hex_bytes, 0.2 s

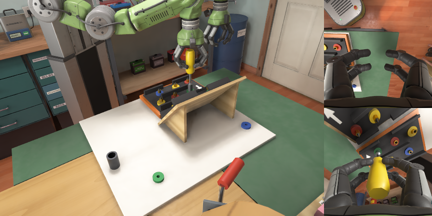R 81 382 787, 0 100 0, -100 0 -2, 16, tips 18 -16 130, 18 16 131, -18 16 131, -18 -15 131. L 221 372 970, 0 100 0, 86 0 51, 30, tips 18 23 131, 18 -23 131, -18 -22 130, -18 23 131. Base. Camera 529, -4 59 81, 100 7 0

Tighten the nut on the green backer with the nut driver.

8008008008057FCCEBFD3800800800800800800800800800800800800800800800800800800C37800800800800800800800800800800800800800800800
